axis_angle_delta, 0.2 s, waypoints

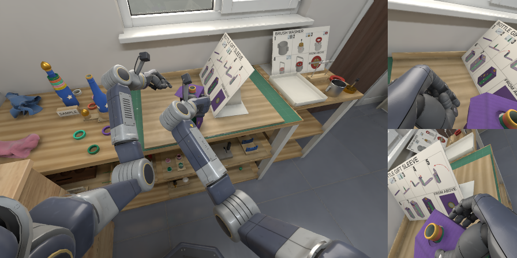R 654 77 959, 84 37 -38, 29 -92 -26, 57, tips 18 10 124, 21 82 126, 4 82 125, -12 81 121, -27 79 109. L 697 190 969, 25 -69 -68, -94 -34 0, 0, tips 21 -44 80, 17 -48 124, 6 -44 74, -10 -40 66, -22 -39 60. Base. Head 7 49. Camera 111 11 1393, 65 8 -76, 13 -99 0

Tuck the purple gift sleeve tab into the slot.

right position: 0.0 0.0 -0.1; rotation: 0.18 -0.07 0.98 0.8; gripper: 5.5; thumb: -0.3 0.2 0.1; index: 0.0 0.0 0.0; middle: 0.0 -0.1 0.0; ring: 0.0 0.1 0.0; little: 0.0 0.1 0.0
left position: -0.2 -0.7 1.1; rotation: 0.93 0.36 0.00 6.6; gripper: 0.0; thumb: 0.0 0.0 0.0; index: -0.1 0.0 0.0; middle: 0.0 0.0 0.0; ring: 0.0 0.0 0.0; little: 0.0 0.0 0.0
base: 0.0 0.0 0.0
